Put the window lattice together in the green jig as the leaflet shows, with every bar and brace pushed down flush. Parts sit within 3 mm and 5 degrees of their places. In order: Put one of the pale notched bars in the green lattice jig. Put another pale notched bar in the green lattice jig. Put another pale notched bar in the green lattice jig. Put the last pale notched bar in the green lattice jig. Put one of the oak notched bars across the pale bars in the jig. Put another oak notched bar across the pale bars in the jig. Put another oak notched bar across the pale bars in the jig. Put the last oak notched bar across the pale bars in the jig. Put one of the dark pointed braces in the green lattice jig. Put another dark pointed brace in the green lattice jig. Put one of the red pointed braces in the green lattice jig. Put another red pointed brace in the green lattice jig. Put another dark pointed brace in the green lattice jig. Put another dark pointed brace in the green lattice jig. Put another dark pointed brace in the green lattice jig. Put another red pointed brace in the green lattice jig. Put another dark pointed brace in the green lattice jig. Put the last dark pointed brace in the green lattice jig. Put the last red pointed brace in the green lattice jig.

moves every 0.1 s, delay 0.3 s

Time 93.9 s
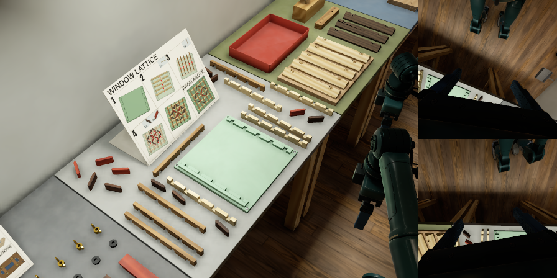C548 R625735473500600500460499408110e699692481 L587718393499600500461500408110e586677319

hold
B503499499
B509498497
B519496494
B529493491
B538491487
B546489485
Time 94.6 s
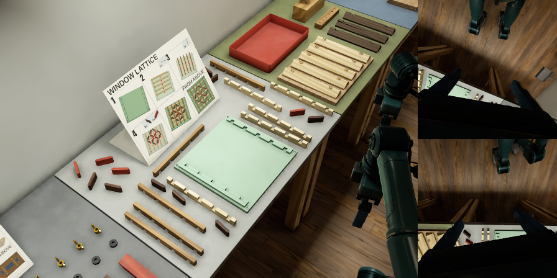C548 R623734476499600500459500409110e697692483 L585718395499600500460500408110e582677322

B554487482
B560485480
B564484479
B567484478
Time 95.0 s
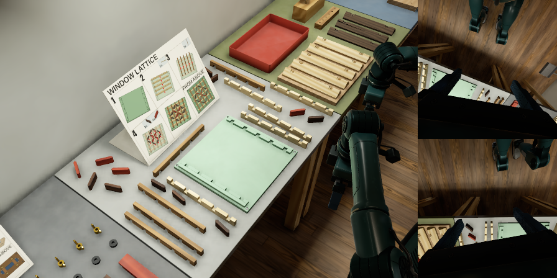C548 R611734491499600500455500411110e687692493 L569718413499600500456500410110e566677337

B569483477
B570483477
B569483477
B568484478
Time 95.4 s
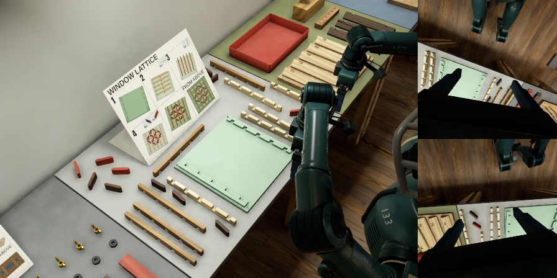C548 R599734510499600500450500414110e673692509 L552718434499600500451500413110e542677361

B564484479
B559486481
B552487482
B545489485
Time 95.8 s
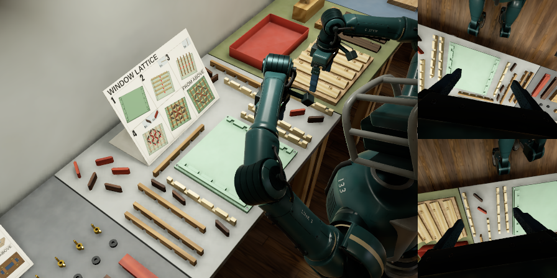C548 R585735532500600500444499417110e659692526 L534718459500600500445500416110e519677387

B537491488
B528494491
B518496494
B509498497
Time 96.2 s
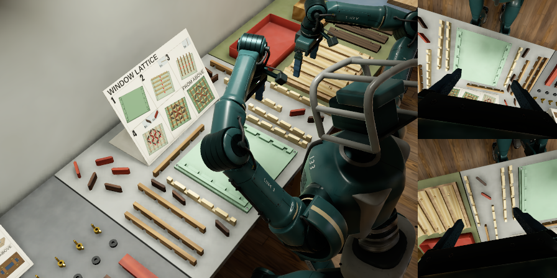C548 R577735548500600500441499420110e651692539 L523718478500600500442500419110e505677406

hold
hold
hold
hold
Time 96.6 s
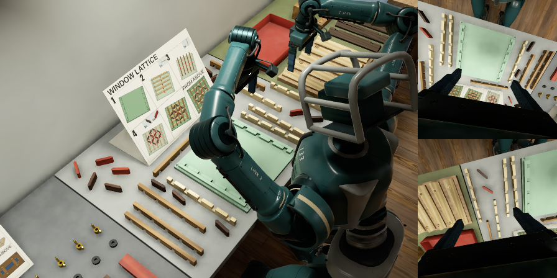C548 R575735552500600500440499420110e649692542 L520718482500600500441500419110e501677411

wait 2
R501500501
R503500502500501500500
R505500504500502501500
R507500506500503501500e507502497
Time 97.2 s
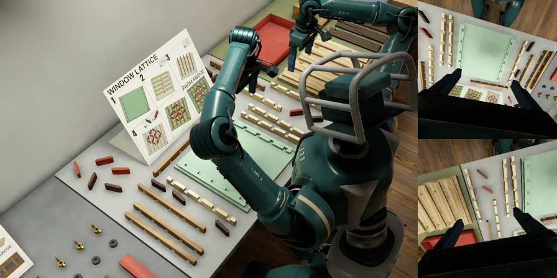C548 R575735552500600500440500420110e649693542 L520718482500600500441500419110e501677411

R509500507500504501500e509502496
R511500508500505502500e511503496
R513501510500505502500e513506496
R515502511500505502500e514508496
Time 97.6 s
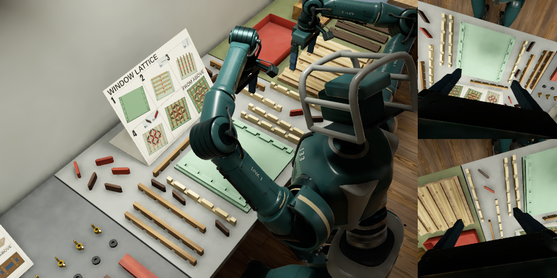C548 R578735554498600500437499423110e652694541 L520718482500600500441500419110e501677411

R516502512499506502500e515510496
R517503512499507503500e516511496
R518506512499507503500e517514496
R518508511498506503500e517516497
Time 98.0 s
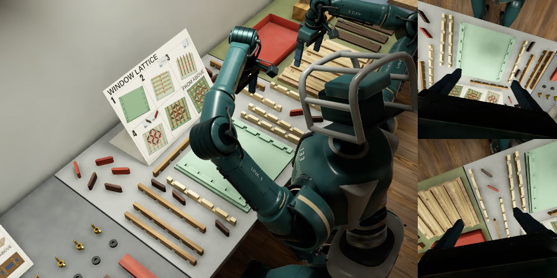C548 R584735559495600499431496428110e658697540 L520718482500600500441500419110e501677411

R518509511497506503500e516517497
R517510511497506504500e515518498
R515513510497505504500e514521499
R513515509496504504500e512522500
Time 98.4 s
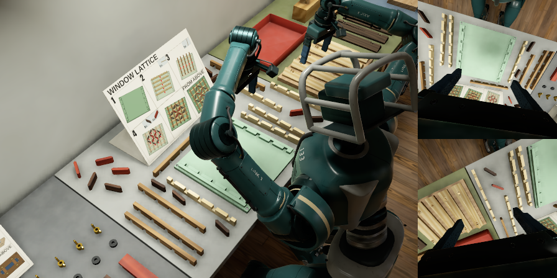C548 R592738563490599497425490435110e665704538 L520718482500600500441500419110e501677411

R511517507496504503500e510523501
R508518506496503503500e507524503
R504519504496502503500e505525504
R501519504496500503500e502525506
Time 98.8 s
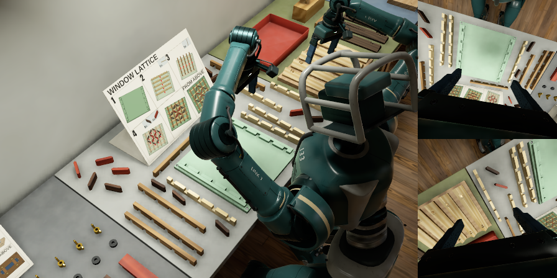C548 R598745567483598492421482441110e670713538 L520718482500600500441500419110e501677411

R497519503496499502500e499525508
R494519502496498502500e496522509
R491518501496498501500e495520509
R489516500497497501500e493518510
